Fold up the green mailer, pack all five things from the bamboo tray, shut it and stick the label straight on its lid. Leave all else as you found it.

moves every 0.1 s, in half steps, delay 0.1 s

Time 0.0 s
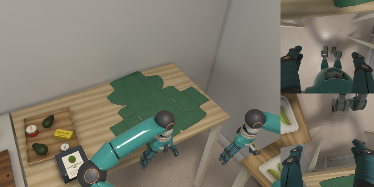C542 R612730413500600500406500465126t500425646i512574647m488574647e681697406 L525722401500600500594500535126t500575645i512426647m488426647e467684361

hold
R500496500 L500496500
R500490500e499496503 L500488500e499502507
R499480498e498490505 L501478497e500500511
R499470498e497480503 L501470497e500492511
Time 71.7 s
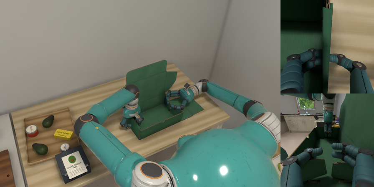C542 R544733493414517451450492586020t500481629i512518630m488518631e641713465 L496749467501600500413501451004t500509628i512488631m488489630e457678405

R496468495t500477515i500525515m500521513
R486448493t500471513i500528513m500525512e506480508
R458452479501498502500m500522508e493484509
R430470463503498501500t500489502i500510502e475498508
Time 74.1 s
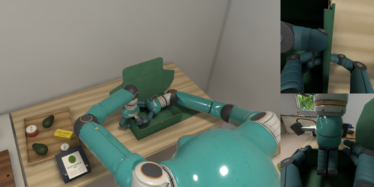C542 R499731469415514450448490585084t500449645i512550647m488551647e615719465 L495749467501600500413501451006t500511629i512487632m488487631e456678404

Lt500504500i500497499m500497499
R509538507
R509538507t500497500
Lt500501500
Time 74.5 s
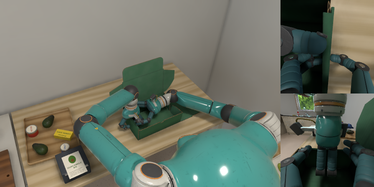C542 R499731469415514450448490585084t500450645i512550647m488551647e615719465 L495749466501600500413501451014t500515629i512484631m488484630e456678404

hold
Lt500501501
Rt500496500 L500498504t500501501
L500496504
hold
Rt500496500
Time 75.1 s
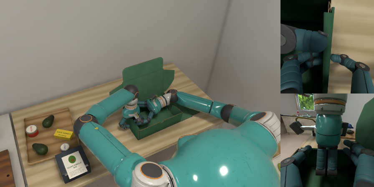C542 R499731469415514450448490585084t500449646i512550647m488551647e615719465 L495748467501600500413501451015t500516629i512484631m488484630e456677404

hold
Rt500495500
R509540507
R511544506t500495499
R511548506
R512552508
R512554508
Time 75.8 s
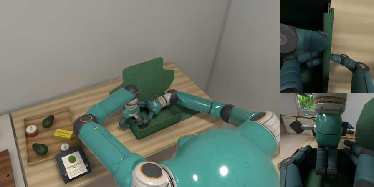C542 R499731469415513450448490585084t500449646i512550647m488551647e615720464 L495748466501600500413501451015t500516629i512484631m488484630e456677404

hold
Rt500494499
hold
hold
R509554505
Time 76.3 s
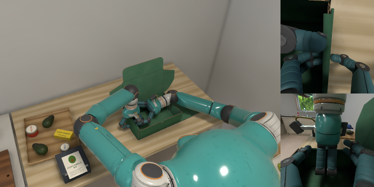C542 R499731469414512450449490585084t500449645i512550647m488550647e615720464 L495748466501600500413501451015t500516629i512484631m488484630e456678404

R506554504
R505554502
R503554501t500494500
hold
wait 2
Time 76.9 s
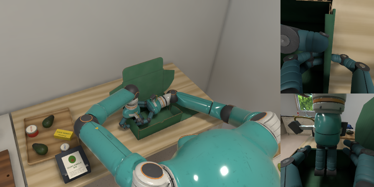C542 R499731469414512450449490585085t500448645i512550647m488550646e614720464 L495748467501600500413501451015t500516629i512484631m488484630e456677404

R507554501
R511554504m500501500
R513554505
R514554507
R514554507
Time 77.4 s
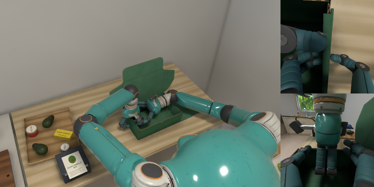C542 R499731469415512450448490585084t500449646i512550647m488550646e614720464 L495748466501600500413501451015t500516630i512484631m488484630e456677404

hold
hold
R509512505t500493499e514484513 Lt500495500i500505500m500505500
R509476507t500500499i500496500m500496500e521468524
R531462521t500509494i500488492m500488493e535468520 Li500501500m500500501
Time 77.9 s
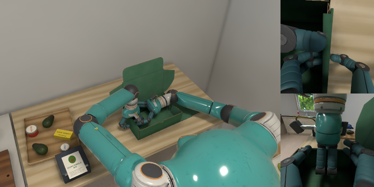C542 R499731469415514450448490585084t500449646i512550647m488551647e615719465 L495748466501600500413501451013t500515630i512485631m488485630e456678404

R556460535t500514493m500488492e545472513 Lt500499500i500498500m500498500
R579478542506496499500i500494494m500493494 Lt500495496i500506497m500506497
R586484548513490501500t500506503i500494497m500494497 Lt500488491i500513493m500513493
R587488550528482499500t500515502i500488497m500488497 Lt500483487i500517490m500516491
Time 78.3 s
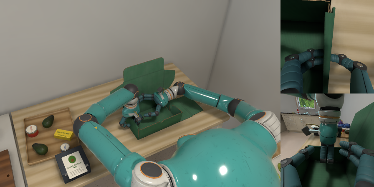C542 R513723477416519450447486584061t500460639i512538639m488538639e627712469 L495748467501600500413501451006t500511629i512488630m488488630e456677404

R585494546540474498500t500501498i500501500m500501500 Li500514492
R582494543545470498500t500504497i500498499m500498499 Lt500483488i500515492m500514492
R581496541545470498500t500492497i500507501m500506501e519450520
R583498540547470497500t500495498e521450517
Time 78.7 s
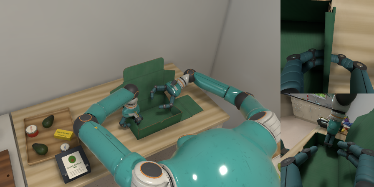C542 R531721487426535443433464565050t500466639i512533638m488534638e632702473 L495748467501600500413501451004t500510628i512489630m488489630e456677404

R584500542548470499500e521454513 L500504500
R582498543548470499500m500502500
R583500540547470497500
R582498539547470497500
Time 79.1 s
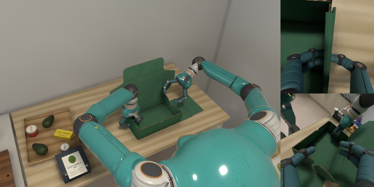C542 R547720494437554444423449537059t500461637i512538639m488537639e636694475 L495748467501600500413501451004t500510629i512489630m488489630e456677404

R581500541547470497500
R579504542547470497500
R579512542547470497500
R574524544548470499500e537476490
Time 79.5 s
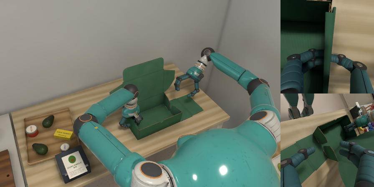C542 R565720503450573454418443500060t500461637i512538639m488538639e642687475 L495748467501600500413501451004t500510628i512489630m488489630e456677404

R568536547546472500500
R556554548543474499500
R542572543536476498500
R527584532521486498500
